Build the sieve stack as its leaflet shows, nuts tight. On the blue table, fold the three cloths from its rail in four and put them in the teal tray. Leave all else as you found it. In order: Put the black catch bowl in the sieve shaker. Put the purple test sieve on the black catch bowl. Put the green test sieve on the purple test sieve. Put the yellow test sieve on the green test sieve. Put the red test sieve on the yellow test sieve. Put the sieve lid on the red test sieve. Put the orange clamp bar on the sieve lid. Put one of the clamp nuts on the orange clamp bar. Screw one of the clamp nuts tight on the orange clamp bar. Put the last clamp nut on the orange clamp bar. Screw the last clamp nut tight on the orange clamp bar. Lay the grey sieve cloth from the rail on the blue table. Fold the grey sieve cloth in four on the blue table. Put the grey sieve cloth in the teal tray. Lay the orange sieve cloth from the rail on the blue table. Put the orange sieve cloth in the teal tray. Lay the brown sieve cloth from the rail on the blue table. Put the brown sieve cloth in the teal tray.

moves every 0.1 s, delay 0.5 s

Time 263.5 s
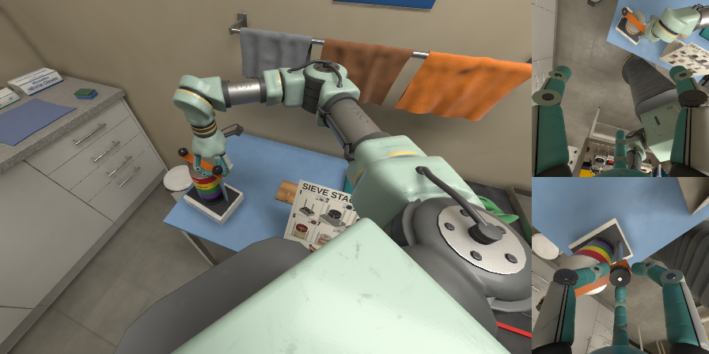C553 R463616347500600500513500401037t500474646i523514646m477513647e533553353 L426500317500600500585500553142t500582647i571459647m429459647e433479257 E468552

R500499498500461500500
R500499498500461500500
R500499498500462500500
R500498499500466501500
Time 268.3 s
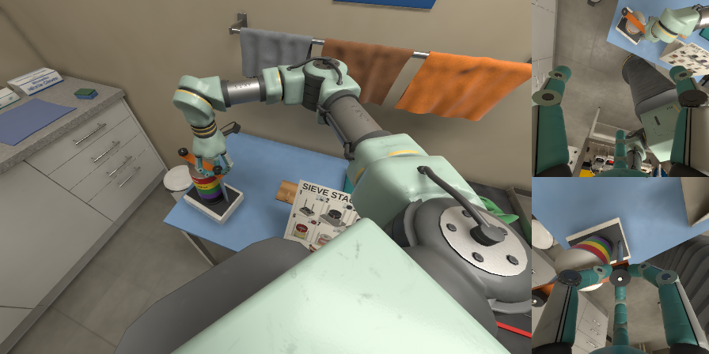C553 R463616347500600500501500400026t500478646i518510646m482510646e533554353 L426500317500600500585500553142t500582647i571459647m429459647e433479257 E468552

R500498499500549500500
R500498499500550500500
R500499498500550500500
R500499498501550499500
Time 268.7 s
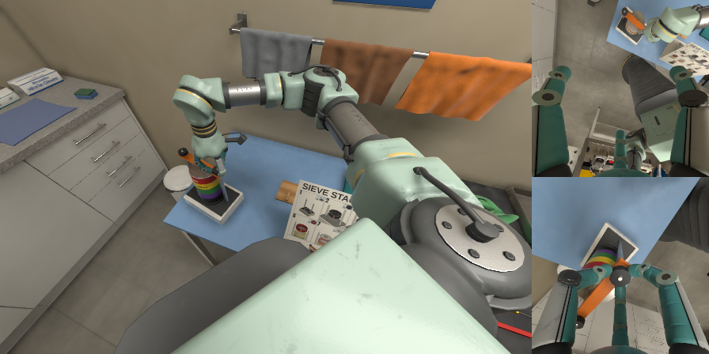C553 R463616347500600499444499417026t500478646i518510646m482510646e533558353 L426500317500600500585500553142t500582647i571459647m429459647e433479257 E468552

R501499498501550499500
R501498499500545500500
R501498499500530500500
hold
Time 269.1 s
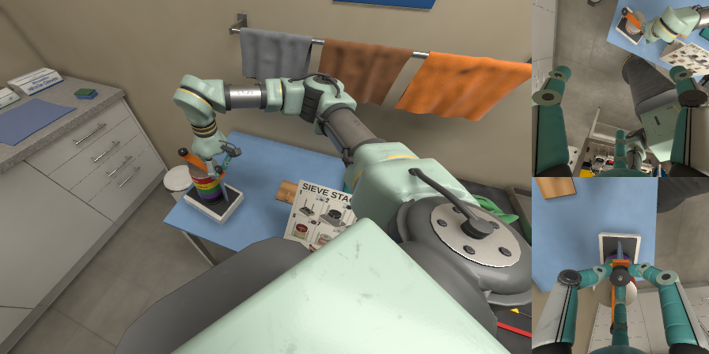C553 R463616347499600499407499462026t500478646i518510646m482510646e533563352 L426500317500600500585500553142t500582647i571459647m429459647e433479257 E468552

R500499498
Ri492495496m507497497
hold
Rt500503499i495497498m505498498
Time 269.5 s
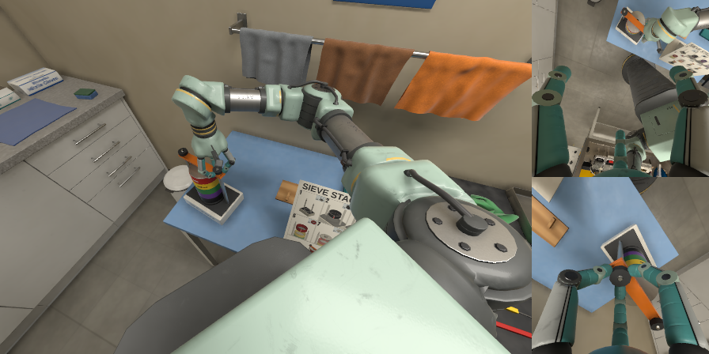C553 R463616347500600500402500518026t500478646i518511646m482510646e533567351 L426500317500600500585500553142t500582647i571459647m429459647e433479257 E468552

Rt500501500i499499500m501499500
Rt500499500i501501500m499500500
Rt500498500i502501500m498501500
Rt500497500i503502500m497502500
Rt500497500
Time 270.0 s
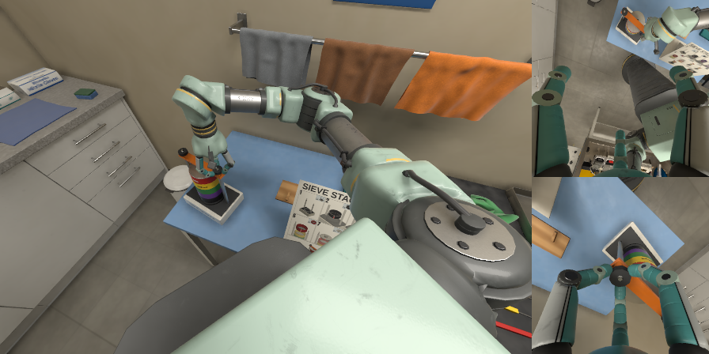C553 R463616347500600500403500525028t500477646i519511647m481510646e532567351 L426500317500600500585500553142t500582647i571459647m429459647e433479257 E468552

Rt500499500i503502500m498501500
Rt500499500i502501500m498501500
hold
Rt500499500m499501500
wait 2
R500498499500497500500
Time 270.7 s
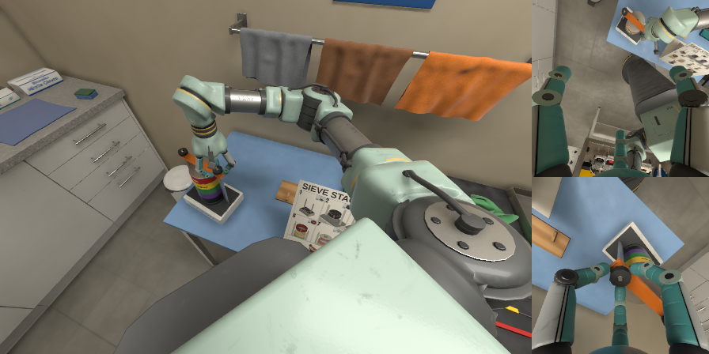C553 R463616347500600500403500525036t500474646i523513647m477513646e532567351 L426500317500600500585500553142t500582647i571459647m429459647e433479257 E468552

R500498499500485500500
R500498499500473500500
R500499499500464500500
R501498499500462500500
R501499498500461500500
R501498498500461500500
R500499498500461500500
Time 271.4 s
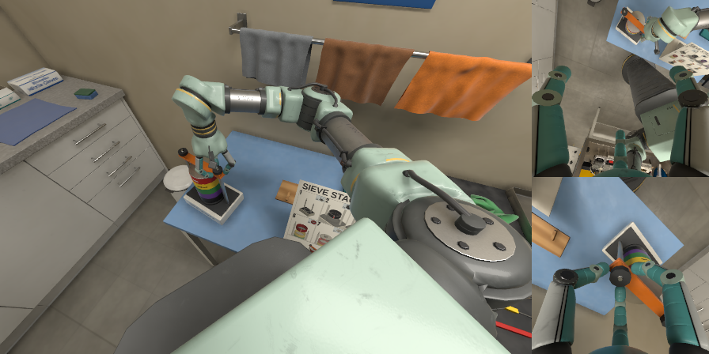C553 R463616347500600500401500516037t500473646i523513647m477513646e533566352 L426500317500600500585500553142t500582647i571459647m429459647e433479257 E468552

R500498499500462500500
R499498499500462500500
R500498498500462500500
R500499498500461500500
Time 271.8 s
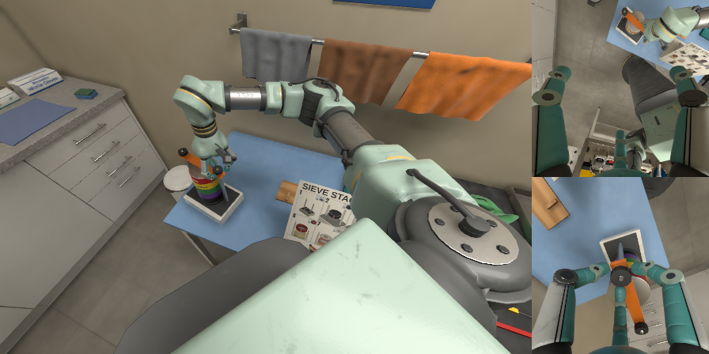C553 R463616347500600500404500471037t500473646i523513647m477513646e533562352 L426500317500600500585500553142t500582647i571459647m429459647e433479257 E468552

R500499497500461501500
R500499498500462500500
R500498498500462500500
R500498498500462500500
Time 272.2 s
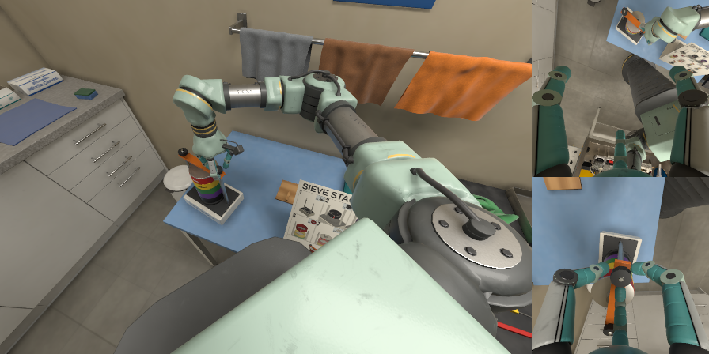C553 R463616347500600500428500431037t500473646i523513647m477513646e533558352 L426500317500600500585500553142t500582647i571459647m429459647e433479257 E468552

R500498499500461500500
R500499499500461500500
R500499499500461500500
R500499498500462500500
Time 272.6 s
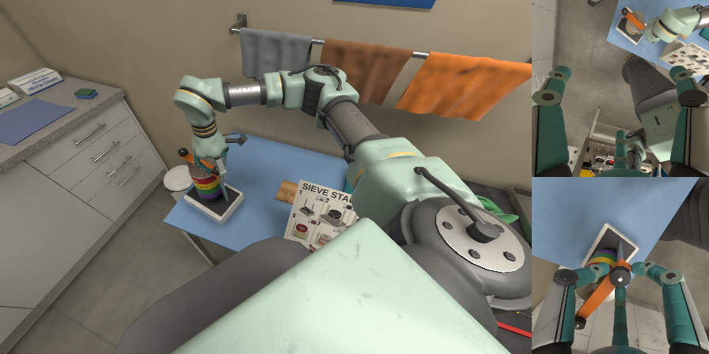C553 R463616347500600500466500406037t500473646i523513647m477513646e533555353 L426500317500600500585500553142t500582647i571459647m429459647e433479257 E468552

R500498498500462500500
R500498498500462500500
R500498499500461500500
R500499499500461500500
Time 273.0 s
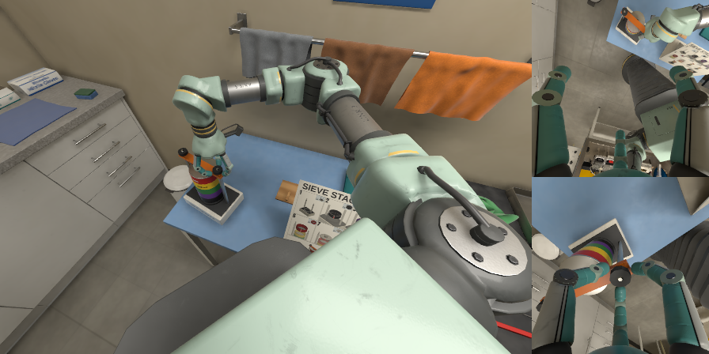C553 R463616347501600500512500401037t500473646i523513647m477513646e533552353 L426500317500600500585500553142t500582647i571459647m429459647e433479257 E468552

R500499498500461500500
R500498498500462501500
R500498498500462500500
R500499499500465500500
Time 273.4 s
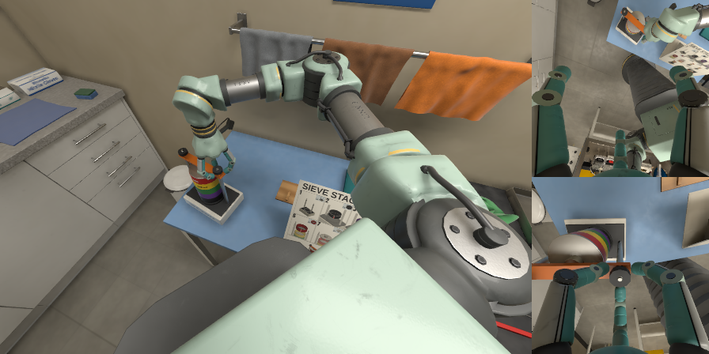C553 R463616347501600500555499417037t500473646i523513647m477513646e532548353 L426500317500600500585500553142t500582647i571459647m429459647e433479257 E468552

R500499498500477500500
R500499498500489500500
hold
R500498499
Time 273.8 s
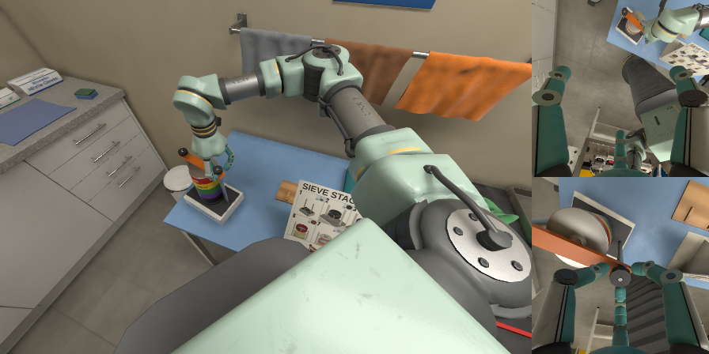C553 R463616347500600500587500451037t500473646i523513647m477513646e532546352 L426500317500600500585500553142t500582647i571459647m429459647e433479257 E468552

hold
hold
hold
Rt500505500i496498500m504498500
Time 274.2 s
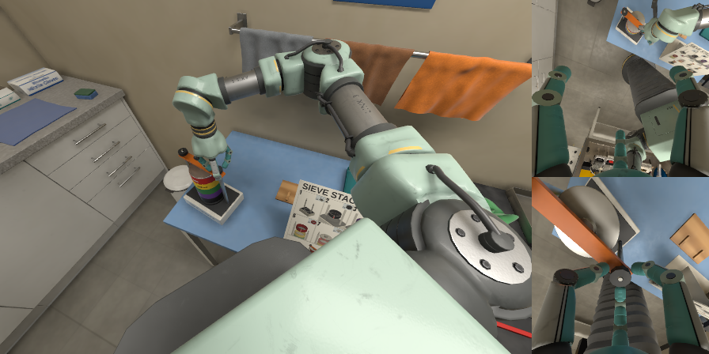C553 R463616347501600500597499475037t500473646i523513647m477513646e532545352 L426500317500600500585500553142t500582647i571459647m429459647e433479257 E468552

hold
Rt500505500i496497500m504498500
Rt500505500i496497500m504498500
Rt500499500i496497500m504498500
Rt500502499i497499499m502499499
Rt500505498i493496497m506496497
